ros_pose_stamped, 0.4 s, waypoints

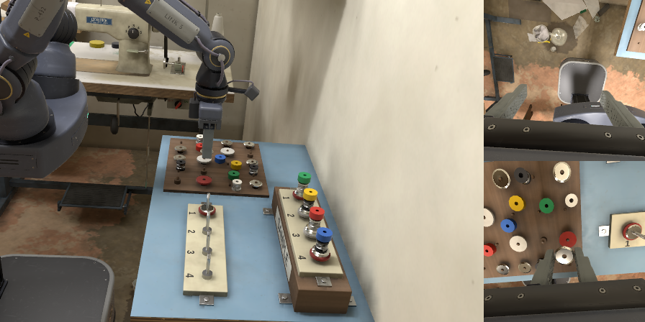R 494 -248 946, 0 0 -100, -3 -100 0, 29. L 355 207 1124, 0 0 -100, 0 -100 0, 110. Base. Camera 430 -1270 1451, 13 88 -46, 99 -9 11
right_pose: {position: {x: 0.4939, y: -0.2479, z: 0.9460}, orientation: {x: -1.000, y: 0.013, z: -0.002, w: 0.001}}
right_gripper: {position: 0.0295}
left_pose: {position: {x: 0.3552, y: 0.2066, z: 1.1237}, orientation: {x: -1.000, y: 0.000, z: 0.001, w: 0.000}}
left_gripper: {position: 0.1100}
base: {forward: 0.0000, left: 0.0000, turn_left: 0.000}

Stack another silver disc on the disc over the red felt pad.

right_pose: {position: {x: 0.4955, y: -0.3443, z: 0.9482}, orientation: {x: -1.000, y: 0.013, z: -0.002, w: 0.000}}
right_gripper: {position: 0.0209}
left_pose: {position: {x: 0.3554, y: 0.2061, z: 1.1237}, orientation: {x: -1.000, y: 0.000, z: 0.001, w: 0.000}}
